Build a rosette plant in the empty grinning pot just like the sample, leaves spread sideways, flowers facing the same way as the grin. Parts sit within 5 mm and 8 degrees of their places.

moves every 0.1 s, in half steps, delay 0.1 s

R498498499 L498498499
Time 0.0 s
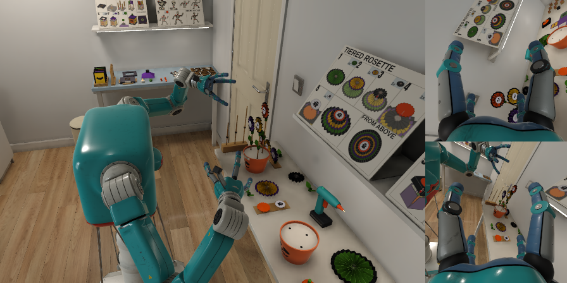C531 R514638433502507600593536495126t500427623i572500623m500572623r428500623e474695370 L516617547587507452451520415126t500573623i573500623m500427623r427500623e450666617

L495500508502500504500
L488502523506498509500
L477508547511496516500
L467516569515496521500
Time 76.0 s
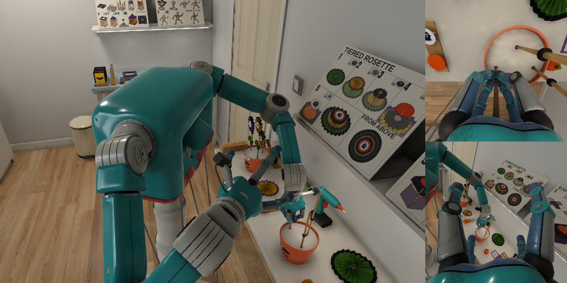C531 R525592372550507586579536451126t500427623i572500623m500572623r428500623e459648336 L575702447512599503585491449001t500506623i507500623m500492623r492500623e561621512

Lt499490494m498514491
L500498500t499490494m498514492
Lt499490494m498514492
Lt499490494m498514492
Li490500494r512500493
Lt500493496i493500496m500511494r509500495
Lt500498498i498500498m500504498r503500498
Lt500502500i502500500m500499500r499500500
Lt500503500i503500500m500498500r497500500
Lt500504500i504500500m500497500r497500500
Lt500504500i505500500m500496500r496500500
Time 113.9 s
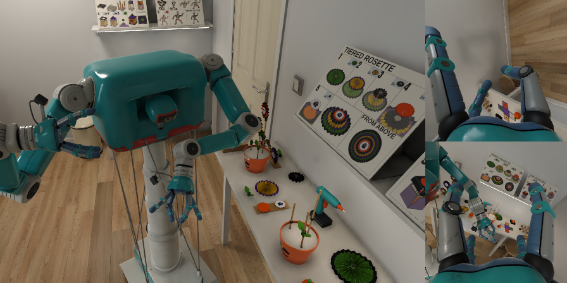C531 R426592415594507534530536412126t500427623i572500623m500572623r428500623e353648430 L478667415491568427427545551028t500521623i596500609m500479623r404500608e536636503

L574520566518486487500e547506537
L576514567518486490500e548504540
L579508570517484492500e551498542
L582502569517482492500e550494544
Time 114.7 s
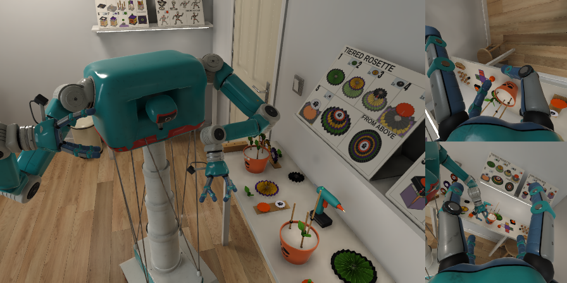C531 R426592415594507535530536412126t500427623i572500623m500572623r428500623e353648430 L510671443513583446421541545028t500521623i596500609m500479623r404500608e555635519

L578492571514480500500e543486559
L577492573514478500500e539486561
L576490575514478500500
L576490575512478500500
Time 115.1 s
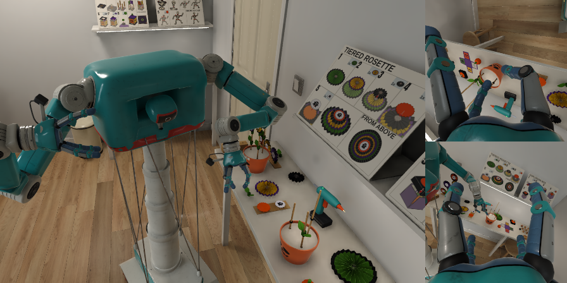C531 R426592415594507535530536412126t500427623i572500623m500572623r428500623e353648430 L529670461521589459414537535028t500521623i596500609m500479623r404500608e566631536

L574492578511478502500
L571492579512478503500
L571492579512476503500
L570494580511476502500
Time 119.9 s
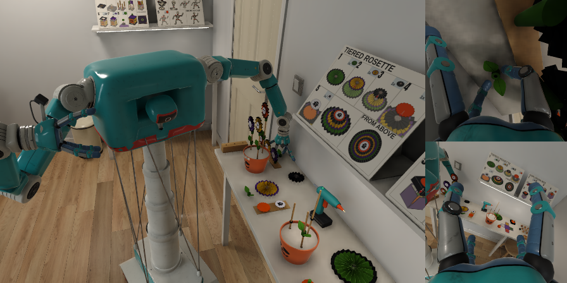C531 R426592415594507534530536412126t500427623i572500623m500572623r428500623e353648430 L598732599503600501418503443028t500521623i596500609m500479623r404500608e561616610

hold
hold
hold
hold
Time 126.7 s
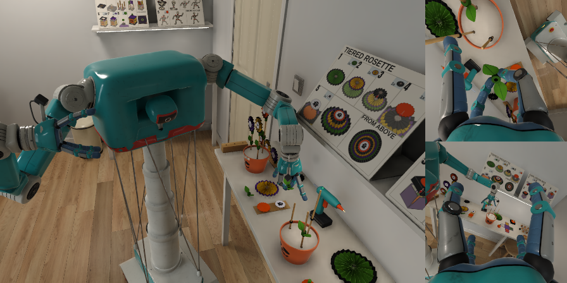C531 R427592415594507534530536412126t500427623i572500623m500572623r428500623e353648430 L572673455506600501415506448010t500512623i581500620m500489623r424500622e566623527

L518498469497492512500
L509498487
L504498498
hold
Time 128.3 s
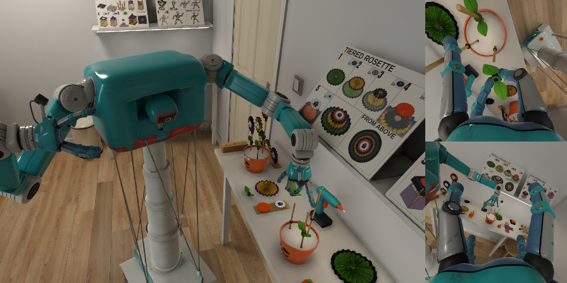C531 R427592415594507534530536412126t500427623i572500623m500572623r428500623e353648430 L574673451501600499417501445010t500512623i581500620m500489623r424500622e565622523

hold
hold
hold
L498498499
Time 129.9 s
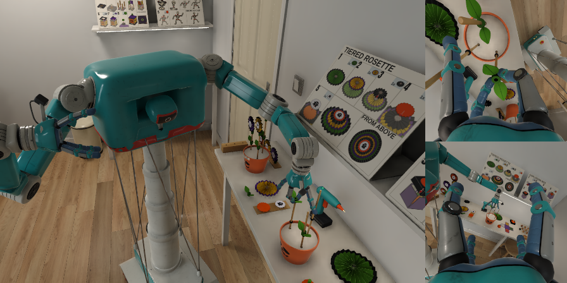C531 R427592415594507534530536412126t500427623i572500623m500572623r428500623e353648430 L574678447502600501420502440010t500512623i581500620m500489623r424500622e561623518

L501508503
L500508504
L501508503
L499506502
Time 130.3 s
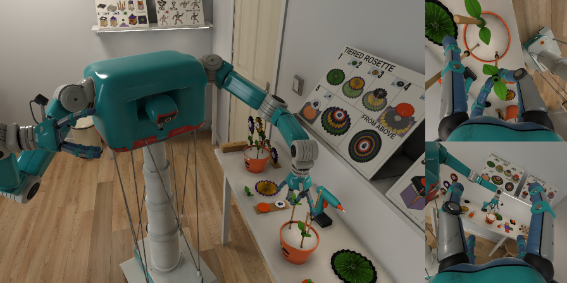C531 R427592415594507534530536412126t500427623i572500623m500572623r428500623e353648430 L575680447502600501420502440010t500512623i582500620m500489623r424500622e561624518

hold
hold
hold
L499514502
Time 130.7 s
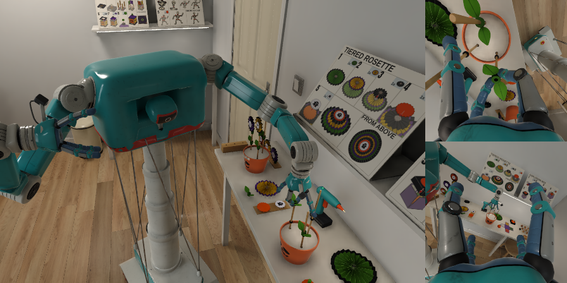C531 R427592415594507534530536412126t500427623i572500623m500572623r428500623e353648430 L575681447502600501420502440010t500512623i582500620m500489623r424500622e561624518

L500534500
L501546503
L500544500
L499546502e479522491
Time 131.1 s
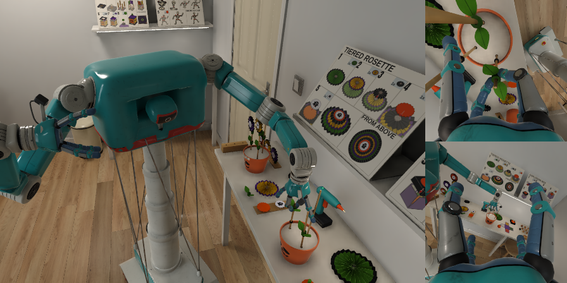C531 R427592415594507534530536412126t500427623i572500623m500572623r428500623e353648430 L575689447502600501420502440010t500512623i582500620m500489623r424500622e559627517

L499546502e478522490
L499540502
L499532502
L499518502
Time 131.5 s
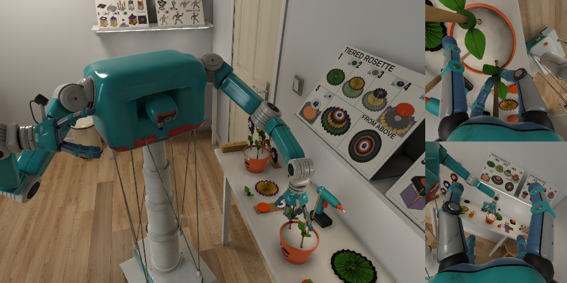C531 R427592415594507534530536412126t500427623i572500623m500572623r428500623e353648430 L575699447502600501420502440010t500512623i582500620m500489623r424500622e554631515

hold
hold
hold
Lt500496498i501500499m500505498
Lt500499500i501500500m500501500
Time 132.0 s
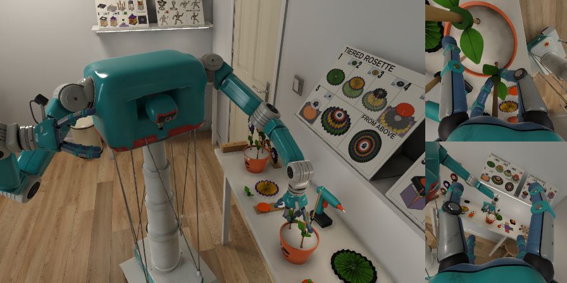C531 R427592415594507534530536412126t500427623i572500623m500572623r428500623e353648430 L575700447502600501420502440010t500512623i582500619m500488623r424500622e554631515

Lt500502500m500499500
Lt500503500i501500499m500498500
Lt500504499m500496499
Lt500506500i504500497m500493500r494500497
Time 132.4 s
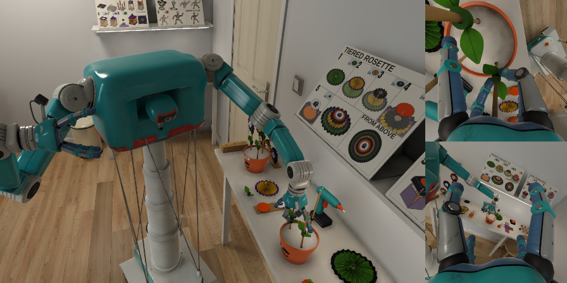C531 R427592415594507534530536412126t500427623i572500623m500572623r428500623e353648430 L575700447502600501420502440015t500515623i581500620m500486624r424500622e554631515

Lt500504500i509500494m500494500r489500493
Li511500492r486500491
Lt500501500i510500493r487500491
Li507500494
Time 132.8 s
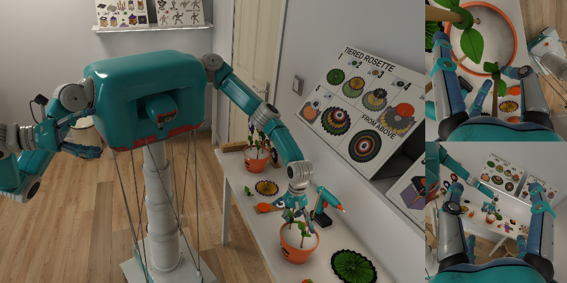C531 R427592415594507534530536412126t500427623i572500623m500572623r428500623e353648430 L575700447502600501420502440025t500519623i590500614m500481623r412500615e554631515

Lr494500495
hold
Li502500499
hold
Lr499500499
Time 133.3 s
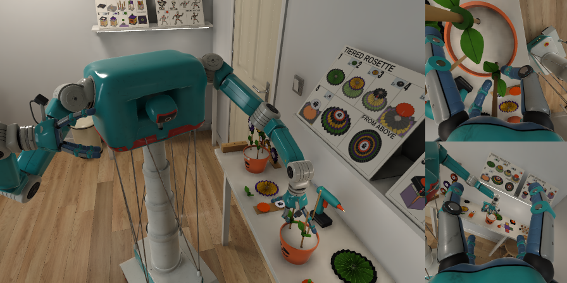C531 R427592415594507534530536412126t500427623i572500623m500572623r428500623e353648430 L575700447502600501420502440026t500520623i596500608m500480623r405500609e554631515

L500486500
L500466500
L499444502
L498426503
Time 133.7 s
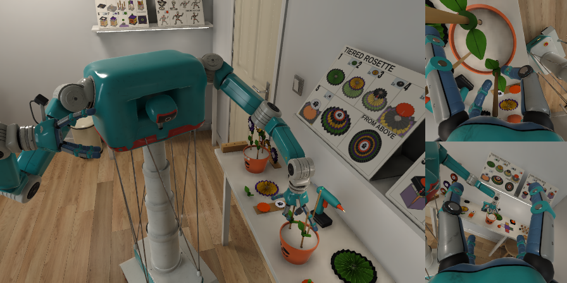C531 R427592415594507535530536412126t500427623i572500623m500572623r428500623e353648430 L575694447502600501420502440026t500520623i596500608m500480623r404500608e556629516

L495418504
L491416506
L478436516
L453466532
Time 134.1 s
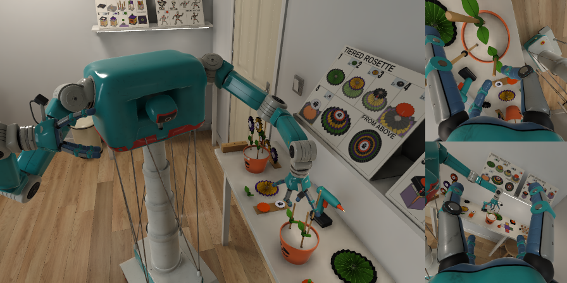C531 R427592415594507535530536412126t500427623i572500623m500572623r428500623e353648430 L572678449502600501420502440026t500520623i596500608m500480623r404500608e562624520

L447490538e513526539
L457496530
L474498519
L487496509
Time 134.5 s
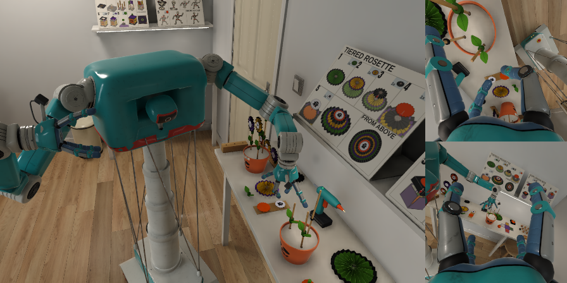C531 R427592415594507535530536412126t500427623i572500623m500572623r428500623e353648430 L564677454502600501420502440026t500520623i596500608m500480623r404500608e564628526

hold
hold
hold
L500498500t500503501i499500501m500497501r501500501
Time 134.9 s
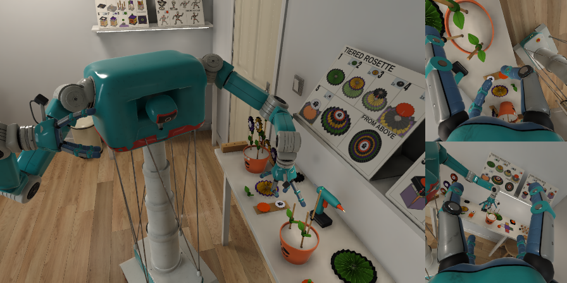C531 R427592415594507534530536412126t500427623i572500623m500572623r428500623e353648430 L563677455502600501420502439026t500520623i596500608m500480623r404500608e564628527

Lt500515505i494500506m500485504r506500506
Lt500533505i485500511m500466504r515500511
Lt500542501i480500513m500455500r520500513
Lt500537496i482500510m500461496r518500510
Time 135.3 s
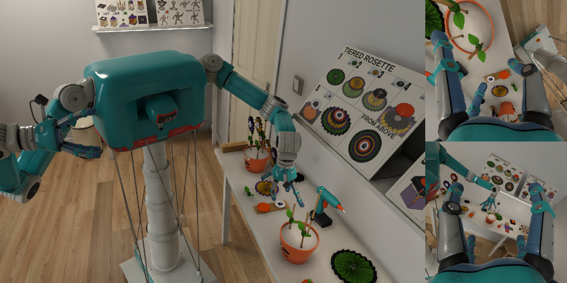C531 R427592415594507534530536412126t500427623i572500623m500572623r428500623e353648430 L563677455502600501420502440071t500543629i586500617m500459628r413500616e564628527

Lt500522495i491500504
Li498500500
Li502500498
Lt500501499i503500497
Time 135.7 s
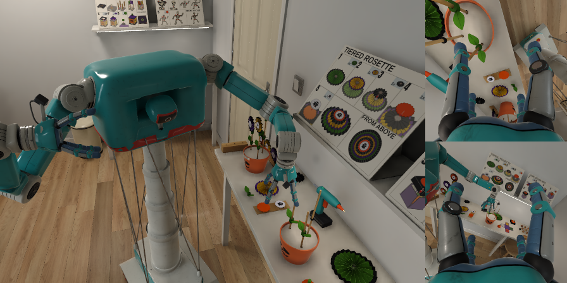C531 R427592415594507534530536412126t500427623i572500623m500572623r428500623e353648430 L563677455502600501420502440126t500572624i569500626m500428624r427500623e564628527

Le493512500
Le483528496
Le474540495
Le471542493
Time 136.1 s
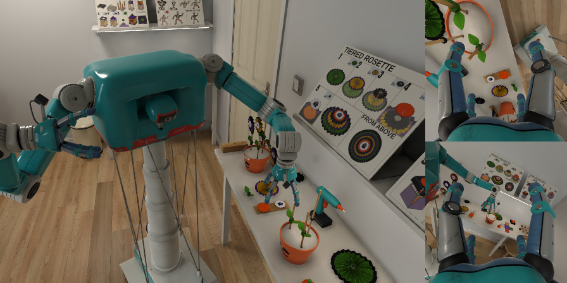C531 R427592415594507534530536412126t500427623i572500623m500572623r428500623e353648430 L563677455502600501420502440126t500573623i572500623m500427624r427500623e561633526

Li501500500e468540491
Le466538490
Le470532491
hold
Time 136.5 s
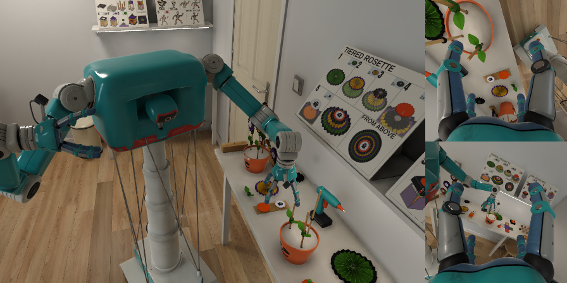C531 R427592415594507534530536412126t500427623i572500623m500572623r428500623e353648430 L563677455502600501420502439126t500573623i573500623m500427624r427500623e554641524

hold
hold
hold
L482506495496494502500t500497500i497500500m500502499r503500500
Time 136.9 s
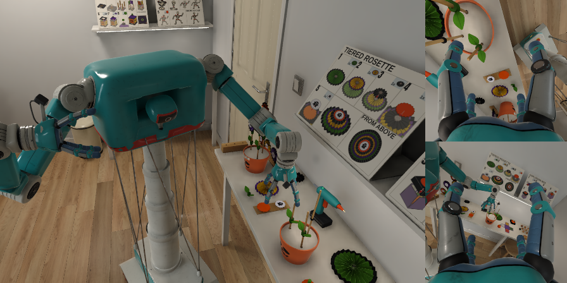C531 R427592415594507534530536412126t500427623i572500623m500572623r428500623e353648430 L563677455502600501420502440126t500573623i573500623m500427624r427500623e554641524

L464518489491490506500t500489500i489500500m500511499r511500500e497510508
L445530482486486510500t500488500i488500500m500511500r512500500e502510515
L432538480481482514500t500490500i489500500m500511500r511500500e500514522
L421546483479480518500t500493500i490500500m500511500r511500500e485534526
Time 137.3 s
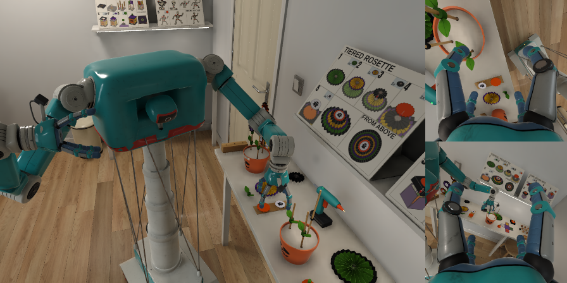C531 R427592415594507535530536412126t500427623i572500623m500572623r428500623e353648430 L552683451495600491427491432108t500560623i560500624m500439624r440500623e553644527

L417546489476478518500t500494500i489500500m500511500r511500500e469552530
L417546497476480518500t500495500i489500500m500511500r511500500e460562541
L420544506475482517500t500495500i489500500m500511500r511500500
L425544521473482516500t500493500i489500500m500511500r511500500
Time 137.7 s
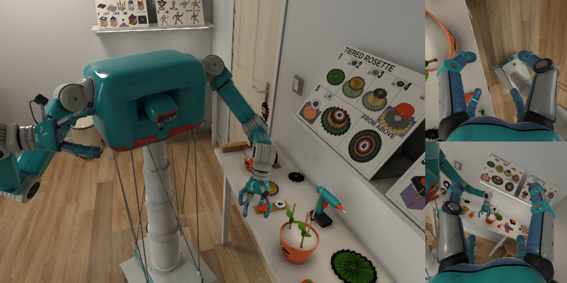C531 R427592415594507535530536412126t500427623i572500623m500572623r428500623e353648430 L537692449486596476439472426090t500554623i549500624m500451624r451500623e548653532

L430542536471482515500t500492500i489500500m500511500r512500500
L440538557471484512500t500491500i488500500m500512500r512500500
L451534576471486508500t500492500i488500500m500512500r512500500e450552627
L471526590472490503500t500489500i487500500m500513500r513500500e452536638
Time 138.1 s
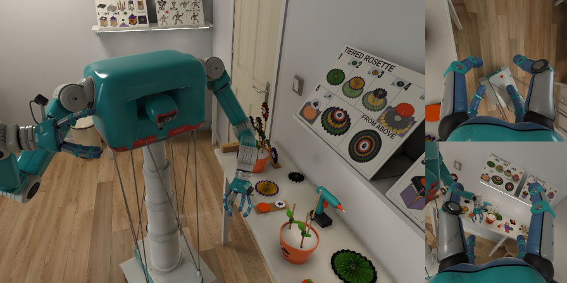C531 R427592415594507535530536412126t500427623i572500623m500572623r428500623e353648430 L522702460482586452454449428064t500543623i534500624m500466624r466500624e536668557

L486520600475492498500t500488500i487500500m500513500r513500500
L499516606480494494500t500488499i488500499m500512499r512500499
L507514604482494491500t500487499i493500499m500507499r506500499e456486636
L515512602483494489500t500488500i495500500m500505500r504500500e454476627
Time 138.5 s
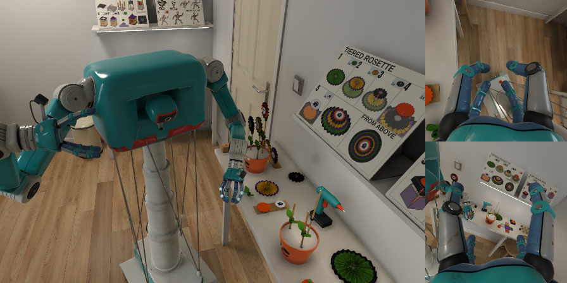C531 R427592415594507535530536412126t500427623i572500623m500572623r428500623e353648430 L521706482487577437455439434036t500528623i521500623m500479623r479500623e528669587

L521510604487494487500t500499500i496500499m500503499r503500499
L527512603490492486500t500498499i491500497m500509497r510500497
L528514601491492485500t500497500i499500500m500501500r501500500
L529516599490490482500t500494499i496500499m500504499r503500499e447448590
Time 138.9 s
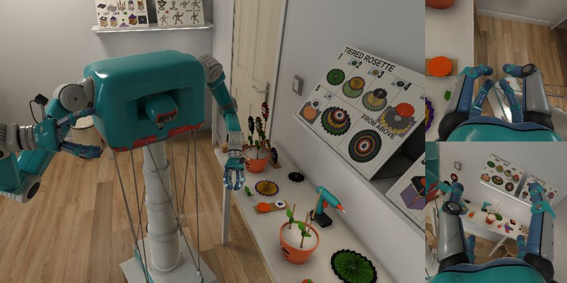C531 R427592415594507535530536412126t500427623i572500623m500572623r428500623e353648430 L527709503499572430453438437025t500523623i515500622m500485622r485500622e520659612

L530520598490488482500t500493498i493500497m500507497r506500497e422456578
L531526596491486480500t500501501i502500501m500498501r498500501e403466559
L530532590492482478500t500500501i505500502m500495502r496500502e400474541
L528540579494480480500e409486520
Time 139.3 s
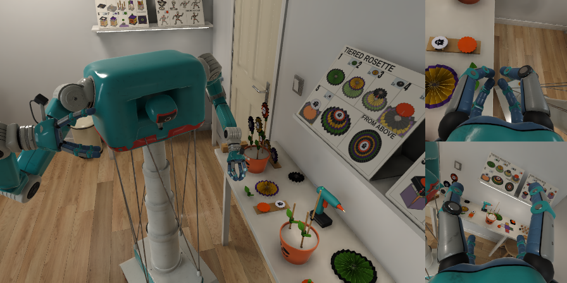C531 R426592416594507535530536412126t500427623i572500623m500572623r428500623e353648430 L534714524516566427451441436022t500520623i515500622m500485622r484500622e502651625

L523544565495478482500r497500501e424498504
L516540539494482487500e444508490
L510530518495488492500e462514485
L506516506498494496500e481510488
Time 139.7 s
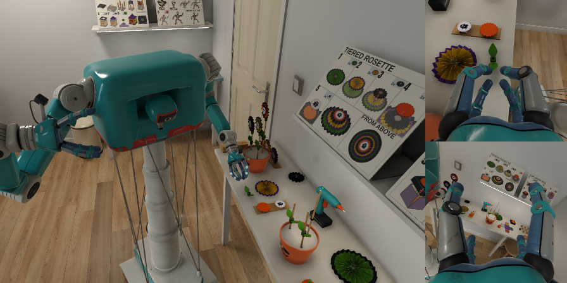C531 R426592416594507534530536412126t500427623i572500623m500572623r428500623e353648430 L538723533532561427453443432024t500519623i518500623m500482623r482500623e490651625

L502504501e493504496
Le497500498
hold
hold
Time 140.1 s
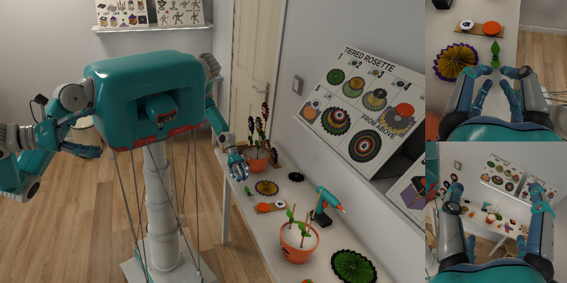C531 R426592415594507534530536412126t500427623i572500623m500572623r428500623e353648430 L538723533533560427453443432024t500519623i518500623m500482623r482500623e489652624

hold
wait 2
L501498498
hold
hold
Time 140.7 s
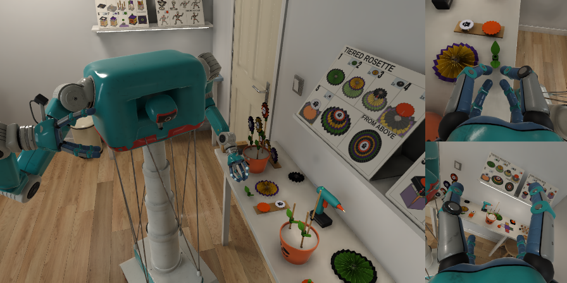C531 R426592415594507534530536412126t500427623i572500623m500572623r428500623e353648430 L538723533533560427453443432024t500519623i518500623m500482623r482500623e489652624

hold
hold
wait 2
L506508490498498499500t500498500i496500499m500503499r503500499
L513520480t500495498i491500497m500508497r508500497
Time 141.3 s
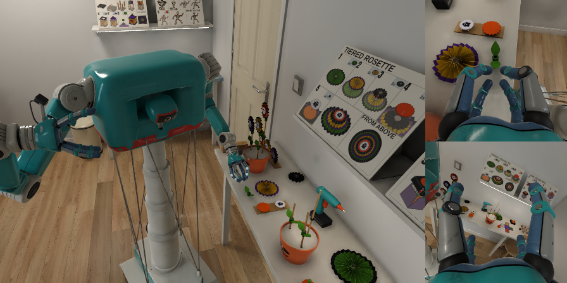C531 R426592416594507534530536412126t500427623i572500623m500572623r428500623e353648430 L539724532533560427454443432023t500518623i518500623m500482623r482500623e489653623

L515524474t500499500i497500499m500503499r502500499
L512520474t500496499i494500498m500506498r506500498
L511518476t500501501i504500501m500497501r497500501
L509516479m500497502r497500502
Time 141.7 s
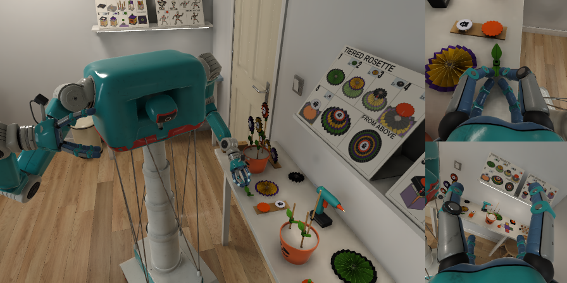C531 R426592415594507534530536412126t500427623i572500623m500572623r428500623e353648430 L542729527534560427454443432014t500515622i512500621m500487621r487500621e492658617

L506508487m500496502
Li502500501
hold
hold
hold
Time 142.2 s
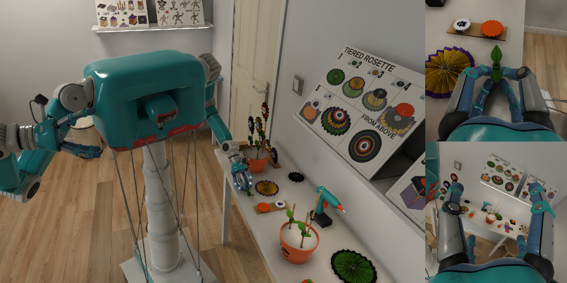C531 R426592415594507534530536412126t500427623i572500623m500572623r428500623e353648430 L542730525534560427454443432019t500516623i516500623m500484623r484500623e492660616

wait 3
L499502497t500495500i495500500m500505500r505500500
L500504496
L500502496t500495500i495500500m500505500r506500500
Lt500495500i495500500m500506500r506500500
L500498500t500496500i495500500m500506500r506500500
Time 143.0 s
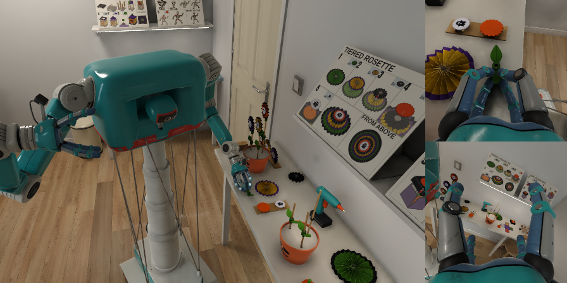C531 R426592415594507534530536412126t500427623i572500623m500572623r428500623e353648430 L543731524534560427454443432010t500511623i512500623m500488623r488500624e492660615

Lt500495500i494500499m500506499r506500499
Lt500501500i494500499m500506499r502500499
Lt500497498i495500497m500505497r506500497
Lt500494496i491500494m500510494r511500494
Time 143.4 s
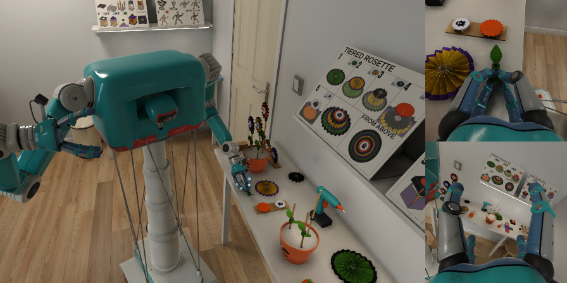C531 R426592415594507534530536412126t500427623i572500623m500572623r428500623e353648430 L543731524534560427454443432004t500509624i509500624m500492624r491500624e492660615

Lt500492495i490500493m500511493r512500493
Lt500493497i490500495m500510494r511500494
Lt500494497i491500495
L499494502
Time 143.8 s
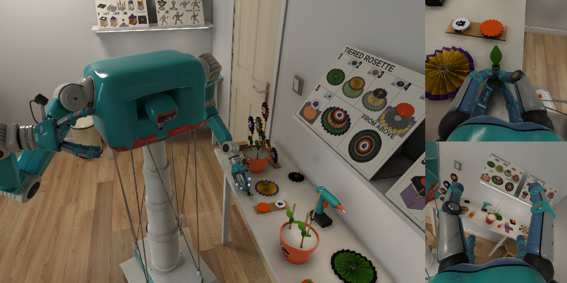C531 R426592415594507534530536412126t500427623i572500623m500572623r428500623e353648430 L543731524534560427454443432001t500508623i508500623m500493623r493500623e492660615

L498480506
L495464511
L494458513
L494464513
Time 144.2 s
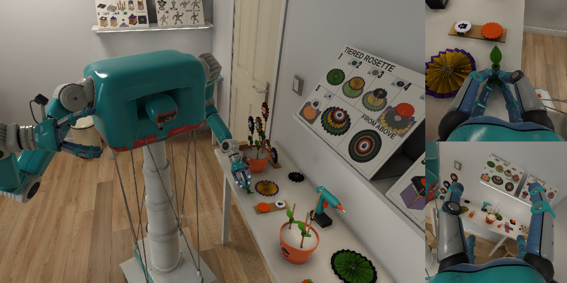C531 R426592415594507534530536412126t500427623i572500623m500572623r428500623e353648430 L542726526534560427454443432001t500508623i508500623m500493623r493500623e489658618

L496478507
L499490502
hold
hold
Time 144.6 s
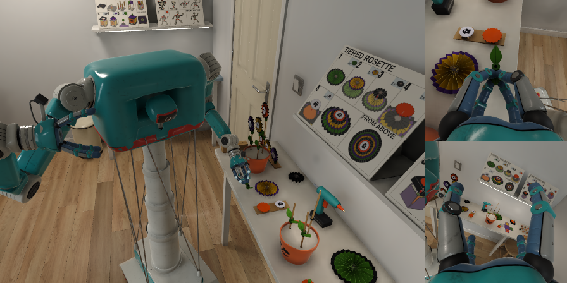C531 R426592415594507534530536412126t500427623i572500623m500572623r428500623e353648430 L541723527534560427454443432001t500508623i508500623m500493623r493500623e488657619

L488490485498496496500
L477480466494490494500e422520455
L476468442490488494500e407528431
L483458427486490496500e417528418
